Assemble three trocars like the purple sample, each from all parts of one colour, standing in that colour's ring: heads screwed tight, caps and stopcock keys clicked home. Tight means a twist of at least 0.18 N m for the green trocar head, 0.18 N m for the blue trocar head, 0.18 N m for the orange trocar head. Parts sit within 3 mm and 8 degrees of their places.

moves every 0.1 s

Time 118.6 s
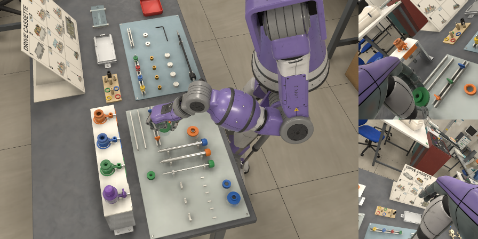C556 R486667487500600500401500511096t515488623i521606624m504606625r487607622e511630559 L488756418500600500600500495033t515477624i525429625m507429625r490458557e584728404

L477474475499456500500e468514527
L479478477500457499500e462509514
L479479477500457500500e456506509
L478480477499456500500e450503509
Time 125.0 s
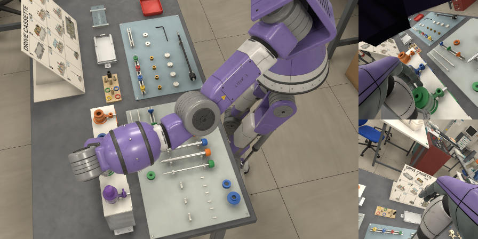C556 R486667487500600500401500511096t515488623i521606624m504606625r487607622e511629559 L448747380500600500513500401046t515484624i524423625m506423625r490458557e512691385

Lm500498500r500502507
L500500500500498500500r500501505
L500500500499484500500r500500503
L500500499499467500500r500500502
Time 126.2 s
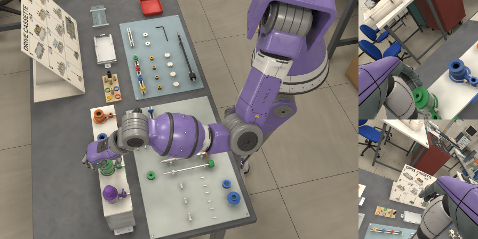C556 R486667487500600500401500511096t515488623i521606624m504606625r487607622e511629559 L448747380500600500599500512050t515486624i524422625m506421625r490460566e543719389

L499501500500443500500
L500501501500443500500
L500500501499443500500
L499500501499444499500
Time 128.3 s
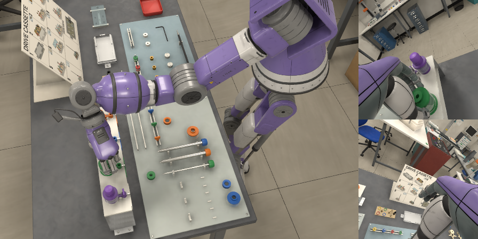C556 R486667487500600500401500511096t515488623i521606624m504606625r487607622e511629559 L448747381500600499447500585036t515480625i524429625m506429626r490460566e507707422

Lt501487497i499504499m500505498r500500498
Lt501479495i499507498m500508497r500500497
Lt501478495i499510498m500510497r500500497
L500500500500510500500i499511498m499511496r500500497
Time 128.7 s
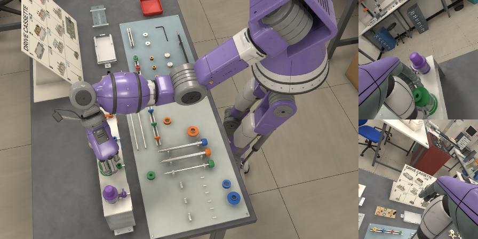C556 R486667487500600500401500511096t515488623i521606624m504606625r487607622e511629559 L448747381500600499447500585034t515478624i524429625m507429625r490460563e507707422

L500500499500530500500r500500497
L500501499500547500500r500500497
L500500499500555500500r500500497e545534480
L500500500500557500500
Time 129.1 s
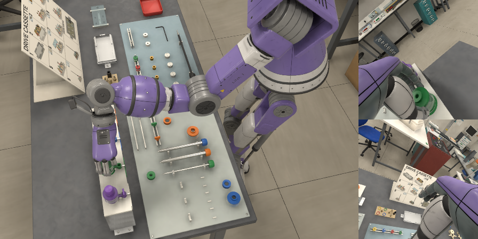C556 R486667487500600500401500511096t515488623i521606624m504606625r487607622e511630559 L448747381500600500500500600033t515478624i524430625m506430625r490460559e520719418

L500500500500556500500r500499498
L500500499500556500500
L500500499500556500500e536503459
L500500499500556500500r500499499
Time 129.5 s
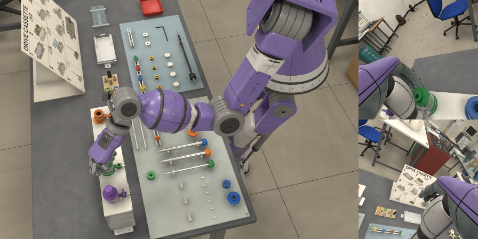C556 R486667487500600500401500511096t515488623i521606624m504606625r487607622e511629559 L448747381500600499571500570033t515478624i524430625m506430625r490459557e536724405

L500500499501557500500
L500500499501557500500
L500500499501556500500r499499499
L501500499501557500500e494475468
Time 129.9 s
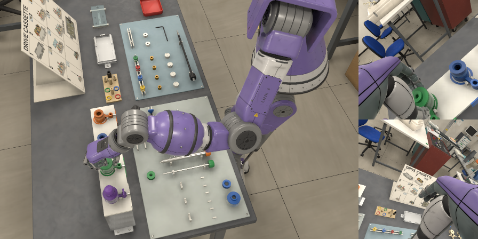C556 R486667487500600500401500511096t515488623i521606624m504606625r487607622e511629559 L448747381501600498600499497033t515478624i524430625m506430625r490458556e543717387

L500500499502555500500
L500500499502556500500
L500500499501556500500
L500500499501555500500
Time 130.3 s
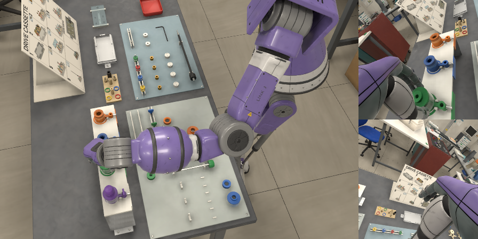C556 R486667487500600500401500511096t515488623i521606624m504606625r487607622e511629559 L448748381500600499569499428033t515478624i524430625m506430625r489457556e532706380

L499500499501550500500
L499500499500545500500
L500499499500529500500
L500499499500512499500
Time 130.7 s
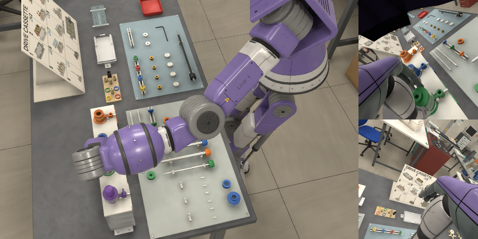C556 R486667487500600500401500511096t515488623i521606624m504606625r487607622e511629559 L448748381499600500516500401033t516478624i524430625m506430625r489457556e514692384

hold
hold
Lt500483496i499508498m500508498
L500500500t500493499i500503499m500503499
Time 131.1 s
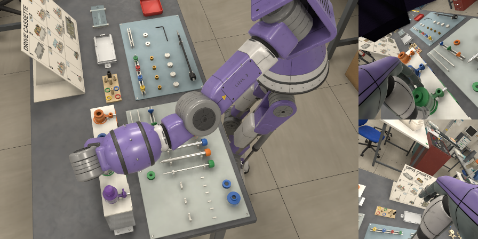C556 R486667487500600500401500511096t515488623i521606624m504606625r487607622e511629559 L448747381500600500514500401033t515478624i524430625m506430625r489457556e513691385

Lt500501500i500499500m500499500
Lt500501500i500499500
Lt500502500i500498500m500499500
Lt500502500i500498500m500498500
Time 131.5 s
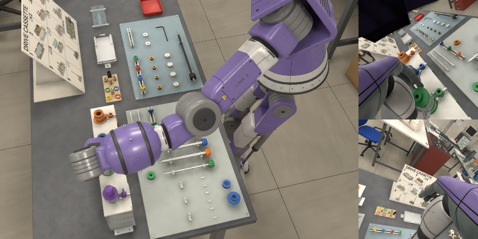C556 R486667487500600500401500511096t515488623i521606624m504606625r487607622e511629559 L448747381500600500514500401038t515480624i524428625m506428625r489457556e513691385

Lt500505500i500495500m500495500r500500501
Li500494500m500494500r500501505
hold
Lr501501505
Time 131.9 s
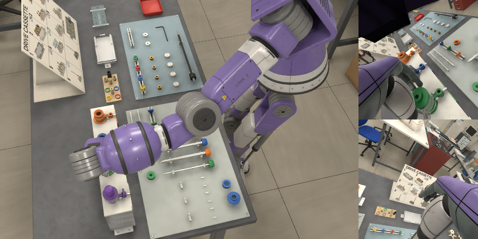C556 R486667487500600500401500511096t515488623i521606624m504606625r487607622e511629559 L448747381500600500514500401049t515485624i524422625m506421625r489458560e513691385

L500500500500498500500m501499500r501501505
L500501500500484500500
L500501500500468500500r500501503
L501500499500456500500
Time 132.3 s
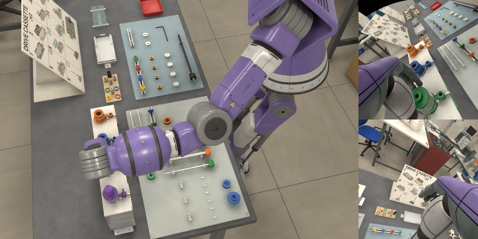C556 R486667487500600500401500511096t515488623i521606624m504606625r487607622e511629559 L448748381501600499542499409049t515485624i524421625m507421625r490459565e520697382

L501499499500449501500e551537491
L501499500500446501500
L500500501500445501500
L499499501501445501500e529526513
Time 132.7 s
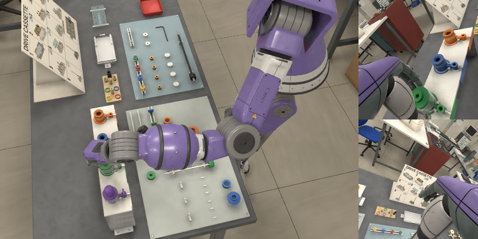C556 R486667487500600500401500511096t515488623i521606624m504606625r487607622e511630559 L448747380501600499589499454049t515485624i524421625m507421625r490460566e539710380

L500501501501444501500
L500501500500444500500
L500501500500445500500e495522536
L499500500500444500500
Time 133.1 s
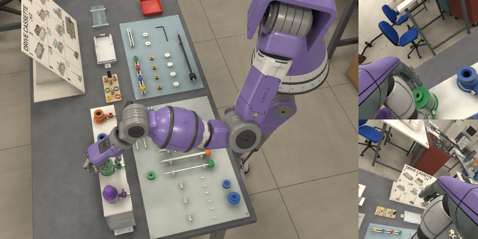C556 R486667487500600500401500511096t515488623i521606624m504606625r487607622e511629559 L448747380500600501592500539049t515485624i524421625m507421625r490460566e543720391

L499500501499444500500
L499500501499445499500
L500501501499444499500
L500500501500444499500
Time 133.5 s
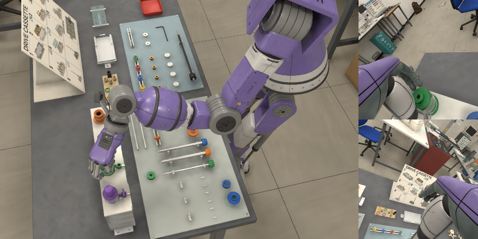C556 R486667487500600500401500511096t515488623i521606624m504606625r487607622e511629559 L448747380499600501547500588049t515485624i524421625m507421625r490460566e532723408

L499500502500444499500
L499500502500444498500
L500500502499444498500
L500499502499455498500
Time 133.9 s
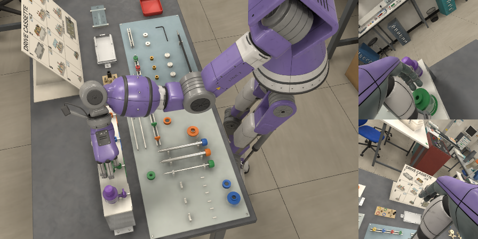C556 R486667487500600500401500511096t515488623i521606624m504606625r487607622e511629559 L448748380499600500470499595049t515485624i524421625m507421625r490460566e514714420

L500499502500475499500
L500500502500492499500
hold
hold
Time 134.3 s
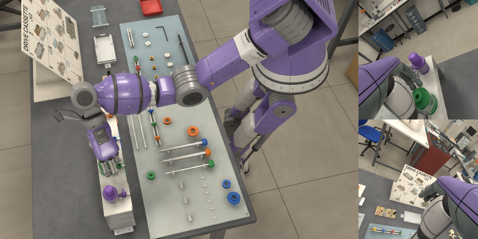C556 R486667487500600500401500511096t515488623i521606624m504606625r487607622e511629559 L448747380500600500449500586049t515485624i524421625m507421625r490460566e508708421

hold
Lt500495500i500505500m500505500
hold
Lt500495500i500505500m500505500
Lt500496500i500505500m500505500
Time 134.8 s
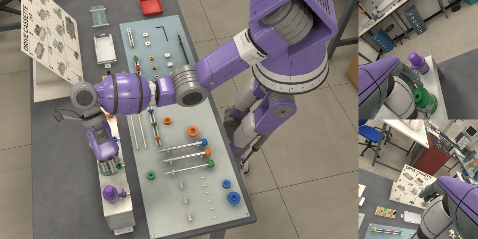C556 R486667487500600500401500511096t515488623i521606624m504606625r487607622e511629559 L448747381500600500449500586040t516481625i524426625m507426625r490460566e508708421

Lt499496500i500505500m500505500
Lt499499500i500505500m500505500
Lt500496499i499502499m500502499
Lt501487497i499504499m499504498r500500498
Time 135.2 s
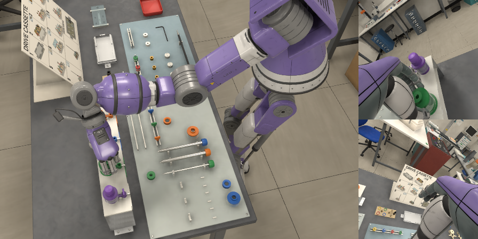C556 R486667487500600500401500511096t515488623i521606624m504606625r487607622e511629559 L448747380500600500449500586036t515481625i524430625m507430626r490460566e508708421

L500500500t502478495i499508498m499507497r500500497
Lt502478495i499510498m500509497r500500497
L500500499500510500500t502479495i499512498m500511497r500500497
L500500499500530500500r500500497e526525490
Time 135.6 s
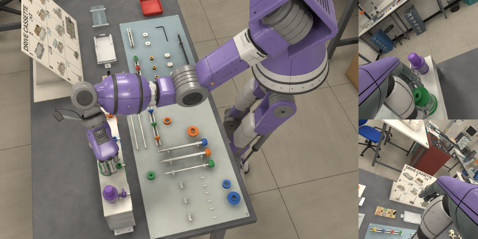C556 R486667487500600500401500511096t515488623i521606624m504606625r487607622e511629559 L448747380500600500453500588034t515478624i524429625m506430625r490460562e509709421

L500500499500548500500i498512497r500500497
L501500500500555500500i498511497r500499497
L500500499500556500500
L500500499500556500500t501478494m500509497r500499498
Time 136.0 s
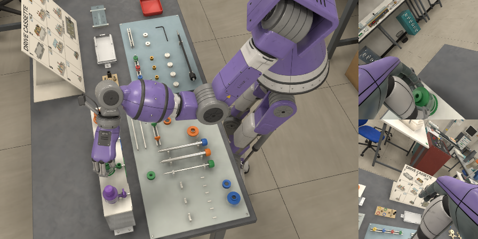C556 R486667487500600500401500511096t515488623i521606624m504606625r487607622e511629559 L448747380500600500522500598033t516478624i524430625m506430625r490459558e526721413

L500500500500557500500e540509462
L500500500500556500500t500478494r500499498
L500500499501556500500
L500500499501556500500
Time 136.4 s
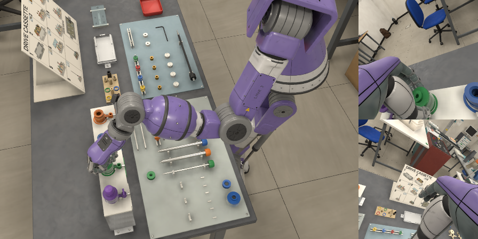C556 R486667487500600500401500511096t515488623i521606624m504606625r487607622e511629559 L448748381501600499585500553033t516478624i524430625m506430625r490458556e540723398

L500500499501556501500
L500500499501555501500
L500500499502555500500
L500500499501555500500e480473479
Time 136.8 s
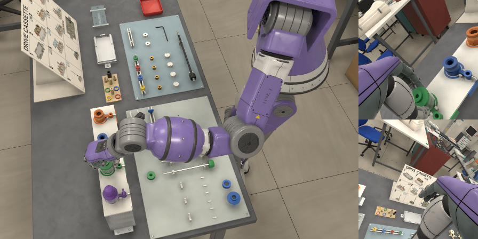C556 R486667487500600500401500511096t515488623i521606624m504606625r487607622e511629559 L448748381501600499597499477033t516478624i524429625m506430625r490458556e542714382

L500500499501555500500
L499500499501556500500
L499500499501554500500
L499500499501549500500t499479494r500499500
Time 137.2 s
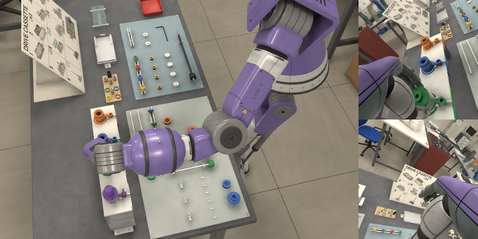C556 R486667487500600500401500511096t515488623i521606624m504606625r487607622e511629559 L448748381500600499554500416033t516478624i524429625m506430625r490458556e528702380

L500500499500545499500
L500499499500529499500
hold
hold
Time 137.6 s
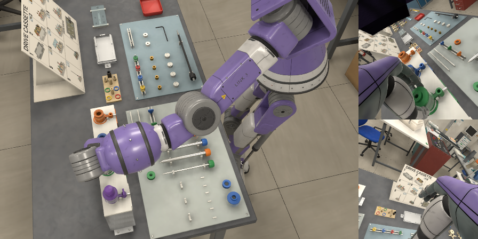C556 R486667487500600500401500511096t515488623i521606624m504606625r487607622e511629559 L448748381500600500514500401033t515477624i524429625m506430625r490457556e513690385

hold
hold
hold
L500500500500501500500t500484496i499509498m500508497
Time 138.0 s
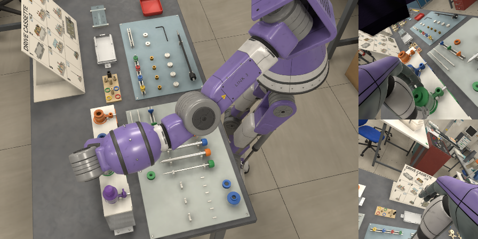C556 R486667487500600500401500511096t515488623i521606624m504606625r487607622e511629559 L448748380500600500514500401033t515478624i524429625m506430625r490457556e513690385

Lt500494499i500504499m500503499
Lt500501500i500499500m500499500
Lt500501500i500499500m500499500
Lt500501500i500498500m500498500
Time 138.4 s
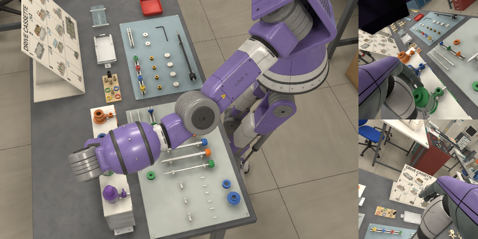C556 R486667487500600500401500511096t515488623i521606624m504606625r487607622e511629559 L448748380500600500514500401037t515480624i524428625m506428626r490457556e512690385

Lt500502500i500498500m500498500
Lt500505500i500495500m500495500r500501501
Lt500505500i500495500m500494500r500502505
Lr500501505
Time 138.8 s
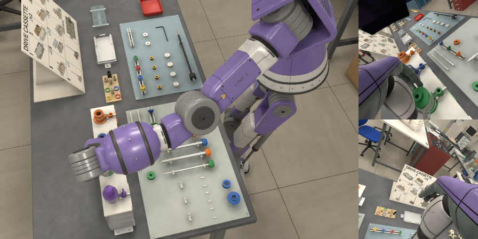C556 R486667487500600500401500511096t515488623i521606624m504606625r487607622e511629559 L448748380500600500514500401046t515484624i524423625m506423626r490458558e512690385

Lr500501505
L500500500500498500500r500501505
L500500500500484500500r500501504
L500500500500468500500r500501503
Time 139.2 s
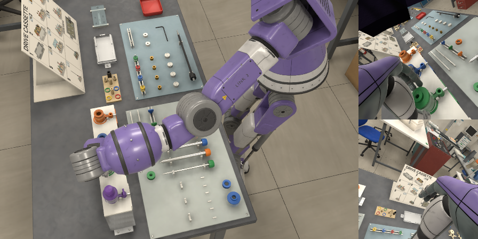C556 R486667487500600500401500511096t515488623i521606624m504606625r487607622e511629559 L448748381500600500521500402049t515485624i524422625m506421626r490459564e515693384

L501500500500457500500
L501500500500451501500e551535489
L501500500500447501500
L501500500500445501500
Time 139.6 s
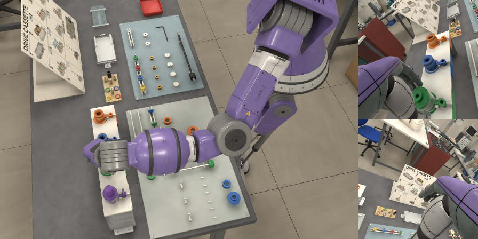C556 R486667487500600500401500511096t515488623i521606624m504606625r487607622e511629559 L448748380501600499578499437049t515485624i524422625m506421626r490460566e535707379

L500499500500446501500e530525509
L500500501501446501500
L500501501501446501500
L499500501500445500500
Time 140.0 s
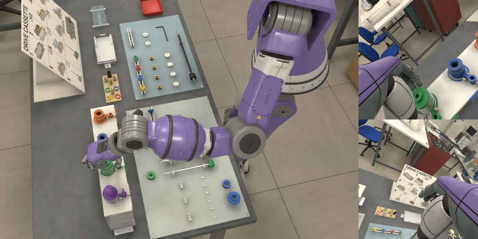C556 R486667487500600500401500511096t515488623i521606624m504606625r487607622e511629559 L448748380500600500600500498049t515485624i524422625m506421626r490460566e545717385

L499501500500446500500
L499500500499445500500
L500501501499446499500
L500501501500445499500
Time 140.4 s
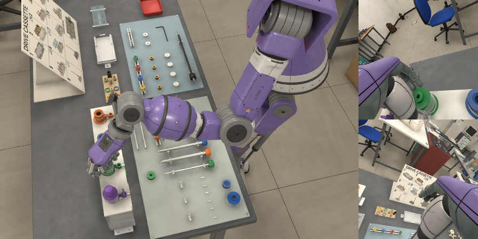C556 R486667487500600500401500511096t515488623i521606624m504606625r487607622e511629559 L448748380499600500566500575049t515485624i524422625m506421626r490460566e537723400

L500501501500445499500
L500500502499446499500
L499500502499445498500
L499500502500445498500
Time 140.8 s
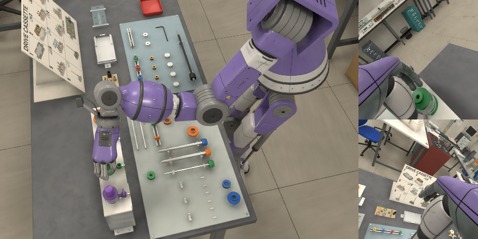C556 R486667487500600500401500511096t515488623i521606624m504606625r487607622e511629559 L448748380499600500495500600049t515485624i524422625m506421626r490460566e521718415

L500499502500455498500
L500499503499476499500
hold
hold
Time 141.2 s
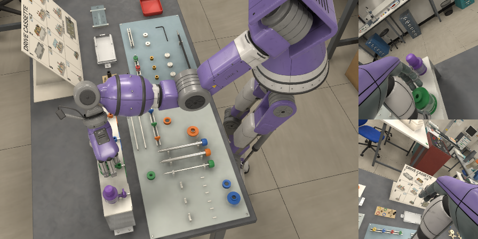C556 R486667487500600500401500511096t515488623i521606624m504606625r487607622e511629559 L448748381499600499456500590049t515485624i524422625m506421626r490460566e510710419

hold
L500500500t500495500i500505500m500505500
hold
Lt500495500i500505500m500505500
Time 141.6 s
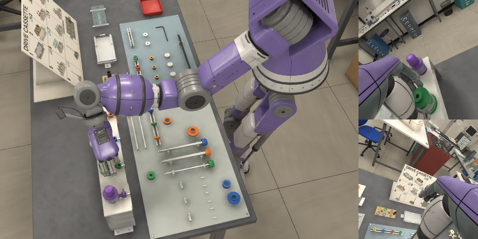C556 R486667487500600500401500511096t515488623i521606624m504606625r487607622e511629559 L448748381500600499456501590042t515482624i524425625m506425626r490460566e510710419

Lt500496500i500506500m500505500
Lt500496500i500505500m500505500
Lt500501500i500503500m500506500
Lt500498499m500502499
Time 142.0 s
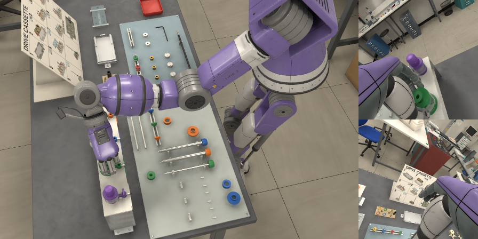C556 R486667487500600500401500511096t515488623i521606624m504606625r487607622e511629559 L448748380500600499456501590036t515481625i524430626m506430626r490460566e510710419

Lt501488498i499506499m500504498r500500499
Lt501482496i499508498m500506497r500500497
Lt501484497
L500500500501509500500t501484497i499509498m500507498r500500497
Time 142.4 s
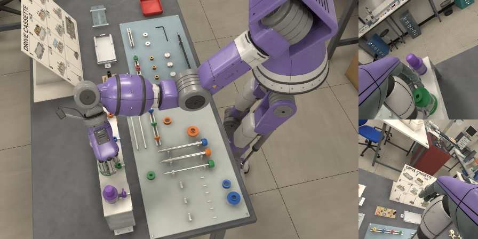C556 R486667487500600500401500511096t515488623i521606624m504606625r487607622e511629559 L448748381500600499457500590034t515479624i524430625m506430625r490460563e510710419

L500500499501529500500r500500497
L500500499500545500500e538528482
L501500500500552500500t502483497i498509498m500508498r500500497
L501501500500553500500t502481496i498510498
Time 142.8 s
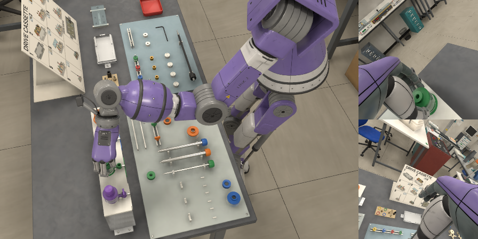C556 R486667487500600500401500511096t515488623i521606624m504606625r487607622e511629559 L448748381500600500517500599033t516479624i524430626m506430625r490460559e523719413

L500501500500554500500t501479495i498511497m499509497r500499497
L500500500500554500500t501478494i498512497m499510497e538507462
L500500499500554500500
L501500499501554500500r500499499
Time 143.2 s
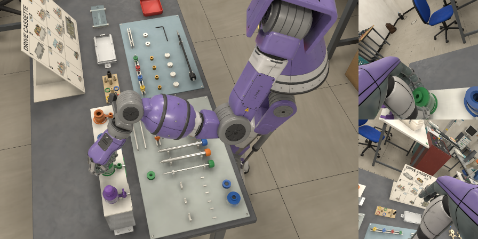C556 R486667487500600500401500511096t515488623i521606624m504606625r487607622e511630559 L448748381501600499580500560033t516478624i524430626m505431625r490459557e538723399

L500500499501554500500
L500500499501554500500
L500500499501552500500t500479495r500499499
L500500499501553500500
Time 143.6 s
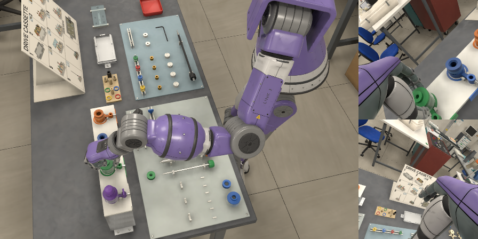C556 R486667487500600500401500511096t515488623i521606624m504606625r487607622e511630559 L448748381501600499599499489033t516478624i524430626m505431625r490458556e544715384

L500500499502553500500
L500500498502553500500e472476490
L500500498501553500500
L500500499501553500500
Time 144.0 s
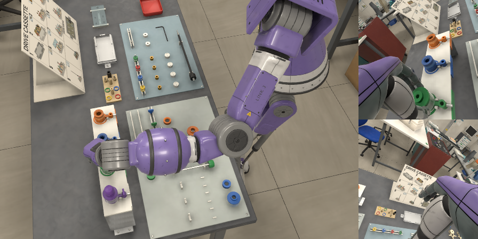C556 R486667487500600500401500511096t515488623i521606624m504606625r487607622e511630559 L448748381500600499572499430033t517478624i524430626m505431625r490457556e534705378

L500501498500552500500
L501500499500545500500t496479494m501509497
L501500499500525499500
L502500499500509499500t491480494i500514497
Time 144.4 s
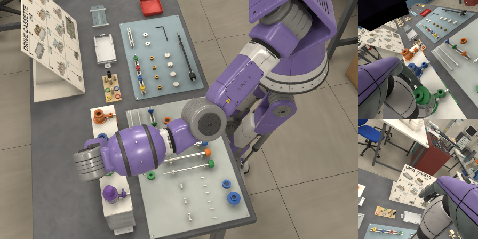C556 R486667487500600500401500511096t515488623i521606624m504606625r487607622e511629559 L448748381500600500522500402032t522477624i523429626m505431625r490457556e517694383

Lt489480494
L502500499
Lt494488497i499509498m501506498
Lt499498500i499502500m500501500
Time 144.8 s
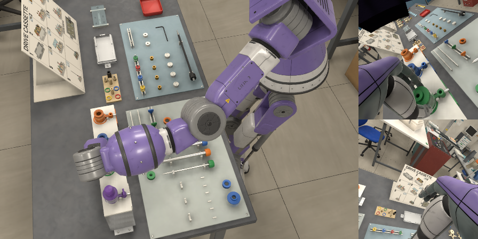C556 R486667487500600500401500511096t515488623i521606624m504606625r487607622e511630559 L448748381500600500522500402033t521477624i524428626m505430625r490457556e516693383

Lt501501500i499499500m500499500
Lt500502500i500499500m500499500
Lt500502500i500498500m500499500
Lt499503500i500498500m500498500
